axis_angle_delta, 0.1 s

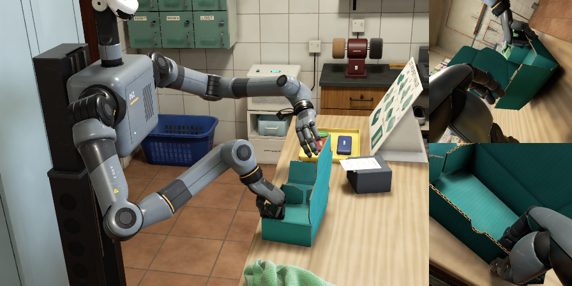R 527 -130 875, -13 0 -99, 99 -4 -13, 0, tips 16 38 123, 24 52 124, 6 50 122, -14 43 57. L 625 160 962, 45 -32 -83, 6 94 -33, 64, tips 17 -6 124, 27 -87 125, 6 -87 125, -13 -40 67. Base. Camera 748 -1454 1688, -25 89 -39, 97 24 -5

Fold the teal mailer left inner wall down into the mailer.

right position: -0.1 0.0 -1.0; rotation: -0.14 0.97 0.20 0.8; gripper: 0.1; thumb: 0.5 3.3 -1.7; index: -0.1 -1.9 -0.9; middle: 0.0 -1.3 -0.8; ring: 0.0 0.0 0.0
left position: 0.4 0.0 -0.2; rotation: 0.16 0.93 0.32 0.3; gripper: 6.5; thumb: 0.0 0.0 0.0; index: 0.0 0.0 0.0; middle: 0.0 0.0 0.0; ring: 0.0 0.0 0.0
base: 0.0 0.0 0.0
